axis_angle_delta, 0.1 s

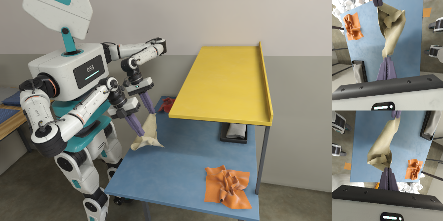R 419 -95 222, 33 14 -93, 92 15 35, 2. L 388 90 218, 36 -3 -93, -92 -16 -35, 2. Base. Camera 887 -815 841, -36 77 -52, 92 37 -9

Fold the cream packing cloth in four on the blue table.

right position: -0.8 0.9 2.7; rotation: 0.35 -0.67 -0.65 2.3; gripper: 0.0
left position: -0.2 1.1 2.7; rotation: 0.01 -0.70 -0.71 2.6; gripper: 0.5
base: 0.0 0.0 0.0
